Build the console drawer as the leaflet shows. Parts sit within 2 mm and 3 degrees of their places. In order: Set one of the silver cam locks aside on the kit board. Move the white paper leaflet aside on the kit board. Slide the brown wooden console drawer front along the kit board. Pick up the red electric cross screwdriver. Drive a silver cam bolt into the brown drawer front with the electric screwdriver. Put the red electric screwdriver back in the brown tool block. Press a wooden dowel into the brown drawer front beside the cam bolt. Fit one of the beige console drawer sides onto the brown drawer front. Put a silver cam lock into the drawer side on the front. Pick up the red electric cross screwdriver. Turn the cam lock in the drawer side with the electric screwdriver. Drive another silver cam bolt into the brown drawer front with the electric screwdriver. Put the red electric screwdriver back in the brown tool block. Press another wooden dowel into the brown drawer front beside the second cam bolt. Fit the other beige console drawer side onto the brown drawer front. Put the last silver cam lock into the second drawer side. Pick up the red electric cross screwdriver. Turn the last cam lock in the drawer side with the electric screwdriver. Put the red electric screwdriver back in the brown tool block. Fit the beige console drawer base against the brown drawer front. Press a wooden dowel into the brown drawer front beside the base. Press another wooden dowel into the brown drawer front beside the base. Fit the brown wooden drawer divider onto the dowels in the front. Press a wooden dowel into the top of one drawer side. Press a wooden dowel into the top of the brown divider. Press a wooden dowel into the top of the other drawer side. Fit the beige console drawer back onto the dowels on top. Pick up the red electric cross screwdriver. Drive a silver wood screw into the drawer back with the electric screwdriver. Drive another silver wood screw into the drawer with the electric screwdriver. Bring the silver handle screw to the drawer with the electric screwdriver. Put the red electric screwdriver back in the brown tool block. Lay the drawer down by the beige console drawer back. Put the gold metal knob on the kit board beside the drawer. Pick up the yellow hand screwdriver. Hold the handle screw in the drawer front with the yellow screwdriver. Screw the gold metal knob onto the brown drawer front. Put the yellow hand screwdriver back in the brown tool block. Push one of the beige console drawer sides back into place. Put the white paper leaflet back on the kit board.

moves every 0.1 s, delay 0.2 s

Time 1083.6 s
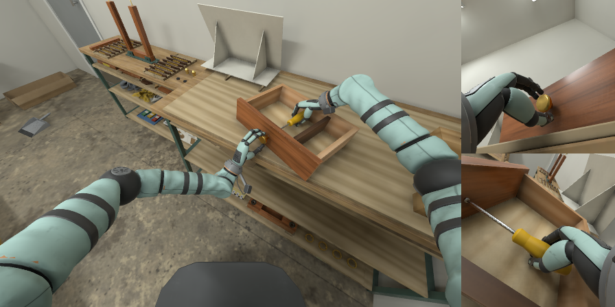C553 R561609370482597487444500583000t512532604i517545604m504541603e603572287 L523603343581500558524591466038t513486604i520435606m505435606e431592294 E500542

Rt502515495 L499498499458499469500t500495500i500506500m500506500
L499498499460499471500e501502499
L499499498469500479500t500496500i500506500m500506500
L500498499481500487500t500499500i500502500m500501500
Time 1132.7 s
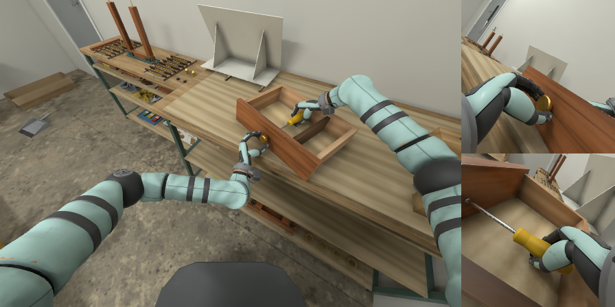C553 R561609370482597487444500583000t512534603i517544604m504541603e602572287 L524603344581499558558507419029t512483605i520441606m506441606e432592294 E500542

Lt502489498i500505499m500504499
Lt502486497i499507498m500506498
hold
Lt502485497i499507499m500505499
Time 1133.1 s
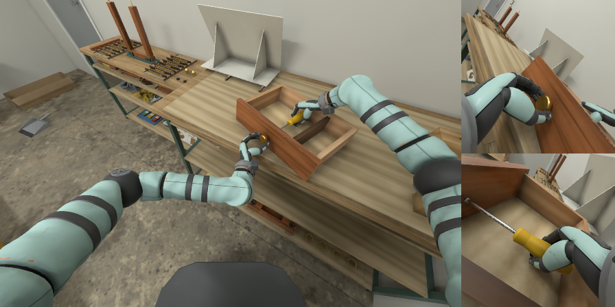C553 R561609370482597487444500583000t512534603i517544604m504541603e602572287 L524603343581500558558493419026t512481604i520442605m506443605e432592294 E500542

L498498499512500508500i499508499m499505499
L498498500530500521500t501487497i500507499
L499497500541500530500t502486496e505496503
L499498499545500532500t502484496i499508498m500505498
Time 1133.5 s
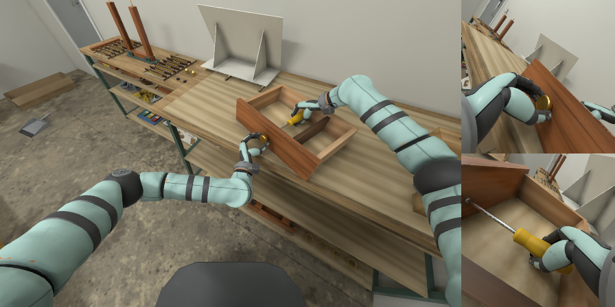C553 R561609370482597487444500583000t512534603i517544604m504541603e602572287 L524603344581500558558509419025t512481604i520443605m505444605e432592294 E500542

L499498499545500532500t502482495m500506498e504493505
L499498499545500532500t502481495i499509498
L499498498545501532500t501481495i499509497
L499498498545501532500e500483509
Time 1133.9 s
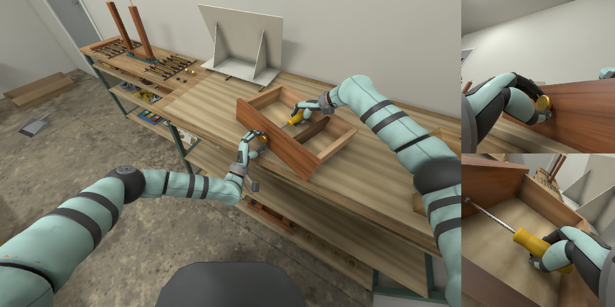C553 R561609370482597487444500583000t512534603i517544604m504541603e603572287 L524603344581500559536579450024t513481604i520443605m505444605e433591295 E500542

L499499499545500532500
L499499499545500532500
L499499498544500532500e496472513
L499499499544500532500
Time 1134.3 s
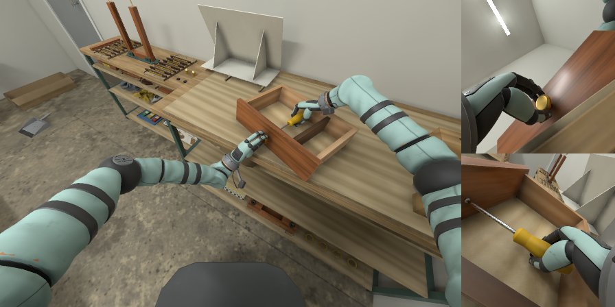C553 R561609370482597487444500583000t512534603i517544604m504541603e603572287 L525603344581499558484596524024t512479604i520442605m505443605e432582299 E500542

L499499499544500532500t502487497
L499499499543500532500t502485496m500509497e494460510
L499499499543500532500t503484495i498511497
L499499499544500533500
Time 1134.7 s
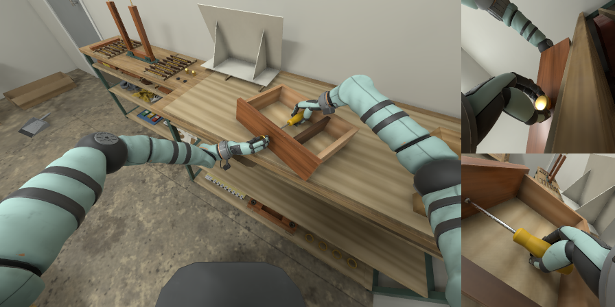C553 R561609370482597487444500583000t512534603i517544604m504541603e603572287 L525603344581499558450552569024t511479604i520442605m505442605e429570303 E500542

L499499499543500532500e498458503
L499499499543500532500
L498499499532500524500
L498499499513500511500
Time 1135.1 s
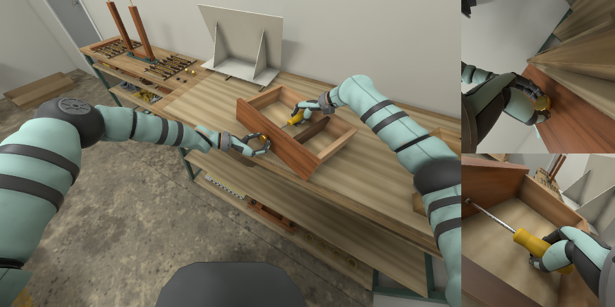C553 R561609370482597487444500583000t512534603i517544604m504541603e603572287 L525603344581500558444472578024t510479604i519442605m505443605e426552306 E500542

hold
hold
L499498499500500500500
hold
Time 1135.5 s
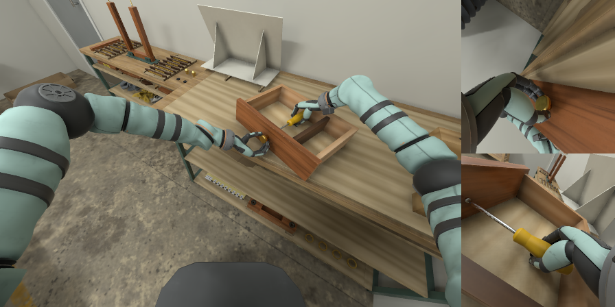C553 R561609370482597487444500583000t512534603i517544604m504541603e602572287 L524603344581501558451448570024t511479604i519442605m505443605e425545306 E500542

hold
L498499499
hold
L499498499500500500500
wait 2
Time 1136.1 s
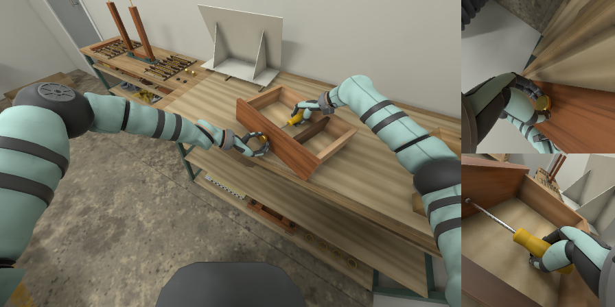C553 R561609370482597487444500583000t512534603i517544604m504541603e602572287 L524603344582501558452446569024t511479604i519442605m505443605e425545306 E500542

hold
Lt502489497i499507498m500505498
Lt501497500i500502500m500501500
Lt500501500i500499500m500499500
Lt500501500i500499500m500499500
Lt500502500i500498500m500498500
Lt500502500i500498500m500498500
Lt500502500i500498500
Li500499500
L499498498494499495500t501503500i500497500m500496500
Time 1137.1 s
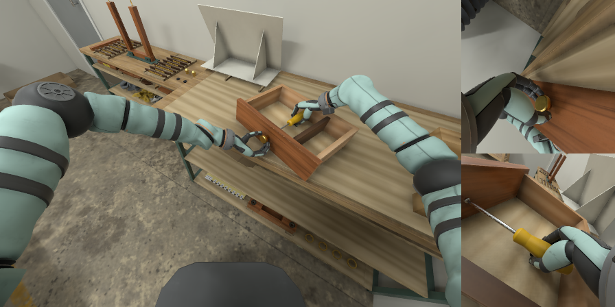C553 R561609370482597487444500583000t512534603i517544604m504541603e603572287 L525603344582501558452446569030t511482604i520439605m504439605e425545306 E500542

L499499498477499483500t501503500
L498500499462500473500t501503500i500497500m501497500
L498500499458500469500
L498499498457500468500m501499500e509542497
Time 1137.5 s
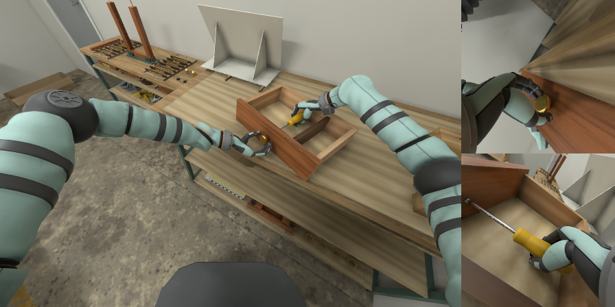C553 R561609370482597487444500583000t512534603i517544604m504541603e603572287 L525603344581501558443482580037t512485604i520436605m505436605e426552306 E500542

L498498498457500468500
L499498499458500469500
L499498499457499469500t501500501
L498499498457499468500e511537489
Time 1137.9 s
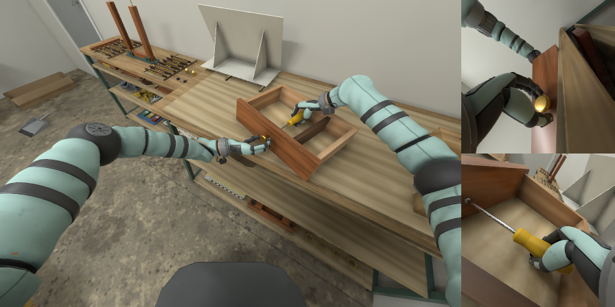C553 R561609370482597487444500583000t512534603i517544604m504541603e603572287 L525603343582501558450550570039t512486604i520435605m505435605e428565304 E500542

L498499498457499468500t501500500
L499498498457499468500
L499498498458499468500e508525489
L499499499458499469500
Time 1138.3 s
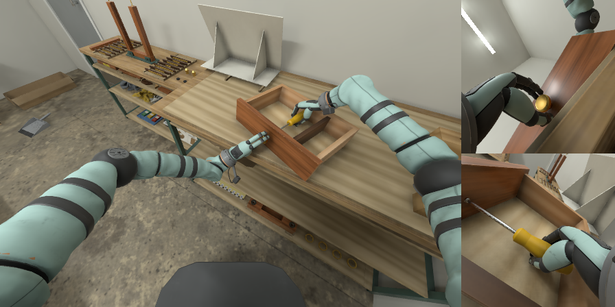C553 R561609370482597487444500583000t512534603i517544604m504541603e603572287 L524603344582501558485597519039t513486605i520435605m506435605e431580300 E500542

L499499499457500469500
L499498498457500469500e504512493
L499498498458499469500
L499499498458499469500t500497500i500504500m500504500e502506496
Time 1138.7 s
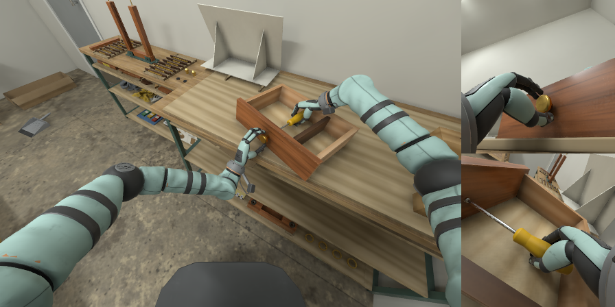C553 R561609370482597487444500583000t512534603i517544604m504541603e603572287 L524603344582500558531584456039t513486604i520435605m506435605e433589296 E500542

L499499498458500469500t500491500i500505500m500505500
L499498499462500472500t500493500i500505500m500505500
L499498499472500480500t500496500i500505500m500505500
L499498499483500489500t500502500i500505500m500505500e499497502
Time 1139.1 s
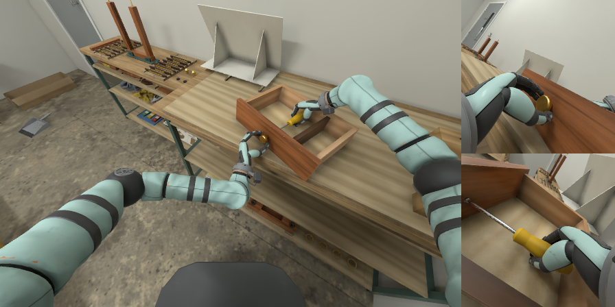C553 R561609370482597487444500583000t512534603i517544604m504541603e602572287 L524603344581499558558512419030t513482604i520439605m506439605e432592294 E500542

L499498499492500495500t500498500i500501500m500501500
L499498499t501490498i500503499m500503499
Lt502482495i499506498m500505497
Lt502481495i499508498m499507497
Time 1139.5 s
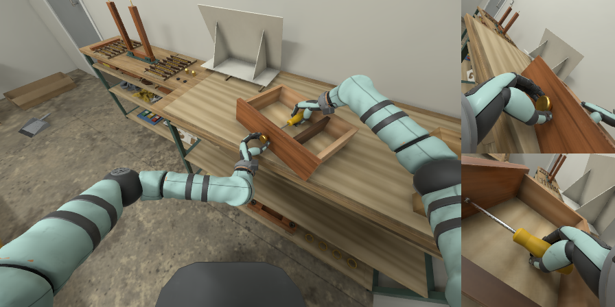C553 R561609370482597487444500583000t512534603i517544604m504541603e603572287 L525603344581500558558492419028t512482605i520442606m506442605e432592294 E500542

L498498500506500504500t502481495i499509498m499508497
L498498500523500516500
L498498500538500527500e505498502
L498498499544500531500
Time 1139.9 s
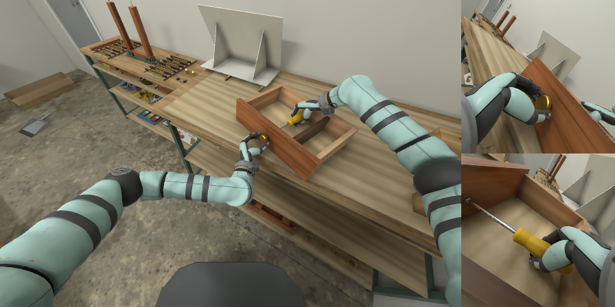C553 R561609370482597487444500583000t512534603i517544604m504541603e602572287 L525603344581500558558511419024t512480604i520443605m505444604e432592294 E500542

L498498499545500532500e504495503
L499498499546500532500
L499498499545500532500e502489507
Rt503513495 L499499499545500532500
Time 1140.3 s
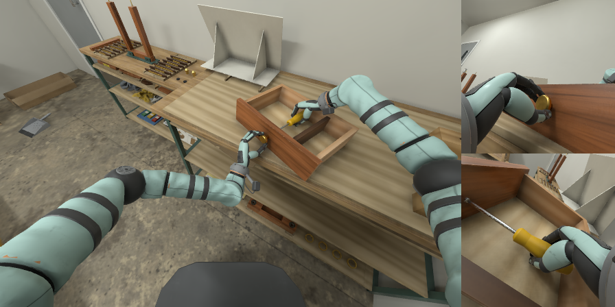C553 R561609370482597487444500583000t512534603i517544604m504541603e602572287 L524603344581500558539574445024t512480604i520443605m505444604e433591295 E500542

L499499499545500532500
L499498499545500533500e497477511
L499498499545500533500i499510497
L499499498546501533500e496468513
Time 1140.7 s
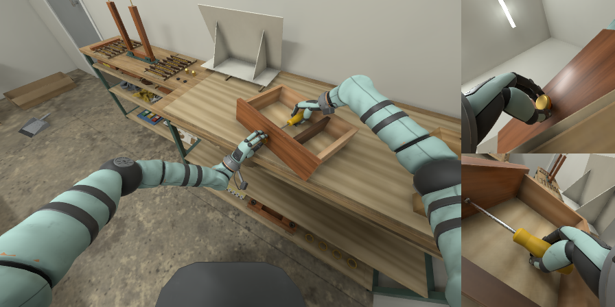C553 R561609370482597487444500583000t512534603i517544604m504541603e603572287 L525603344581500558495600507024t513479604i520442605m505443605e433586298 E500542

L499499498545501533500
L499499498544500532500
L499499499541500529500t498483495i498512497m501507498e496463508
L499499499530501522500
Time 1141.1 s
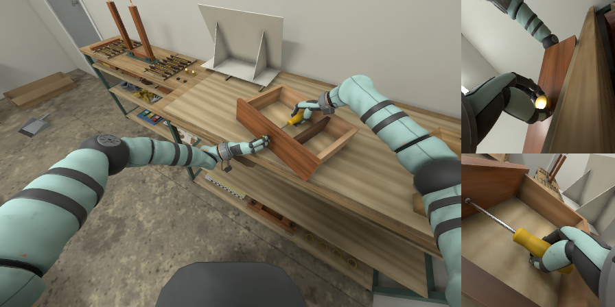C553 R561609370482597487444500583000t512535603i517544604m504541603e603572287 L525603344581500559450551570023t516478604i521441605m504443605e428568304 E500542

L499500499519500515500
L499500499515500512500t495484495
L499499499495500496500
R499498499
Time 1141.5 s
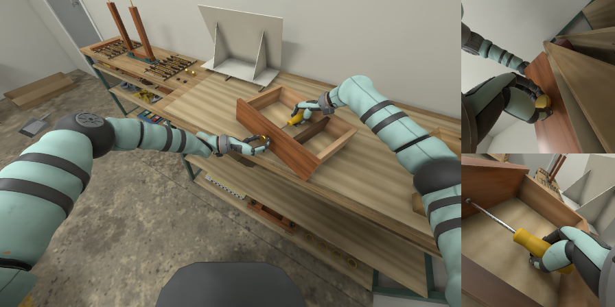C553 R561609370482597487444500583000t512535603i517544604m504541603e603572287 L525603344581500558442513580023t517478604i520441605m503443605e427559306 E500542

Lt494484494i499511497
L499498499
hold
Lt497476492i498515496m501512496
Lt498472489i497517495m501514494
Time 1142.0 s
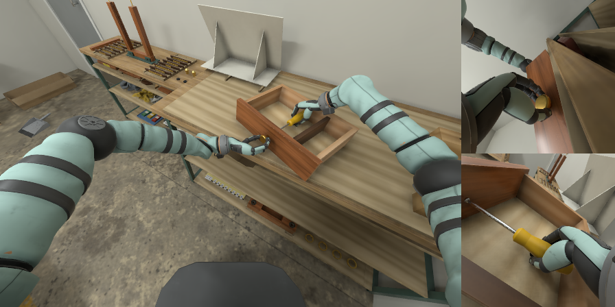C553 R561609370482598487444500583000t512534603i517544604m504541603e603572287 L525603344581500558443522579023t514478604i521442605m504443605e427561305 E500542

L499498499502500502500
L499498499507500505500i497517494
L499498499510500507500t497472488
L499499499511500508500
L499499499512500508500e502487501
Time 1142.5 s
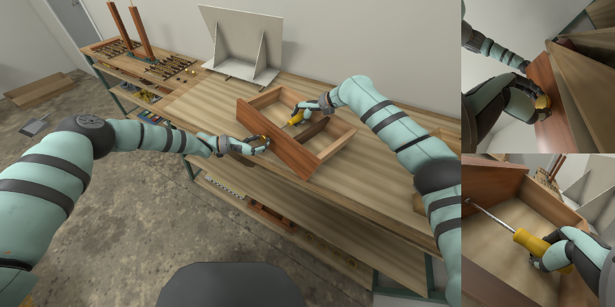C553 R561609370482598487444500583000t512534603i517544604m504541603e603572287 L525603344581500558443517580023t515478604i520442605m504443605e427560305 E500542

L499499499512500509500
L499499499510500508500
L499499499508500505500
L498499500506500504500t494472488
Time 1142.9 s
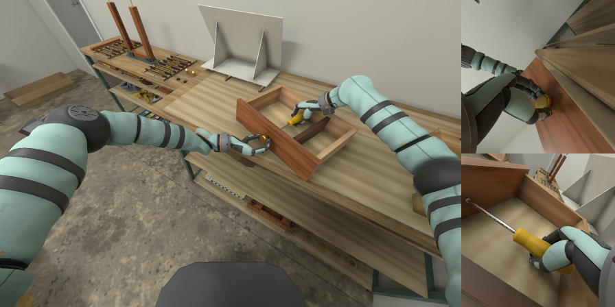C553 R561609370482598487444500583000t512534603i517544604m504541603e603572287 L525603344581500558442497581022t515478604i520442605m504443605e427554306 E500542

L498499500504500504500
L499499499504500503500
L499499499505500503500
L499499499505500503500
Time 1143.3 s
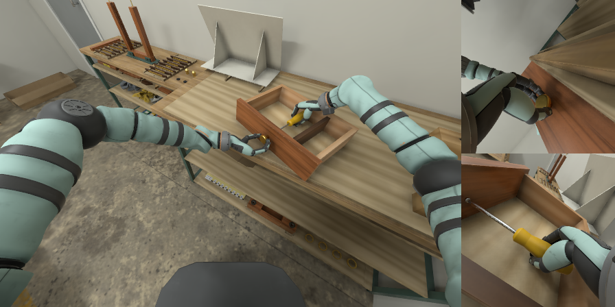C553 R561609370482598487444500583000t512534603i517544604m504541603e603572287 L525603344582500558443486581022t516477604i520442605m504443605e427552306 E500542

L499499499505500503500
L499499499505500504500t492472488
L499499499505499504500
L499499500504499503500
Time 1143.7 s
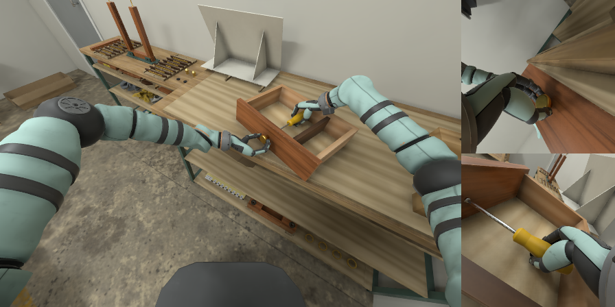C553 R561609370482598487444500583000t512534603i517544604m504541603e603572287 L525603344582499558443479580022t516477604i520442605m504443605e426551306 E500542

L498499500504500503500
L498500499506500504500
L499500499509500507500
L499499500510500508500t491472488
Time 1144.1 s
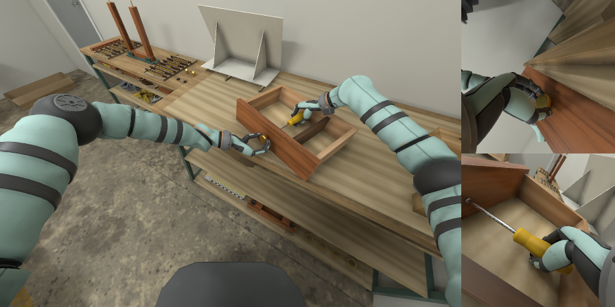C553 R561609370482598487444500583000t512534603i517544604m504541603e603572287 L525603344581500558444473578022t515477604i520441605m504443605e426550306 E500542

L499500500508500506500
L498500500506500504500
L499498499499500499500
hold
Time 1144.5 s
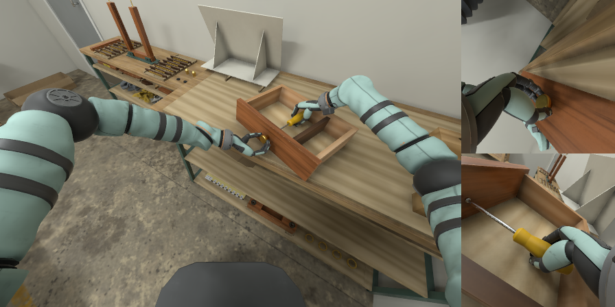C553 R561609370482598487444500583000t512534603i517544604m504541603e603572287 L525603344582500558447460575023t515478604i520442605m504443605e426547306 E500542

hold
hold
hold
L499498498500500500500
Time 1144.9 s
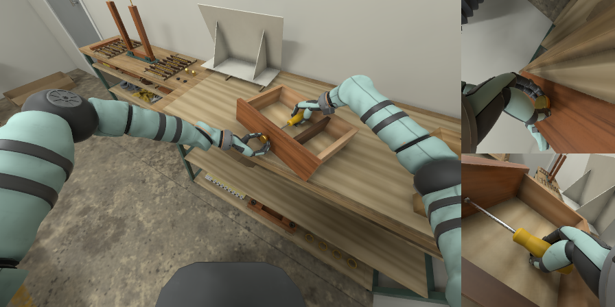C553 R561609370482598487444500583000t512534603i517544604m504541603e603572286 L525603343582500558447462576023t513478604i520443605m505442605e426548305 E500542

Lt492472488
hold
hold
Lt496479493i498512497m500512496
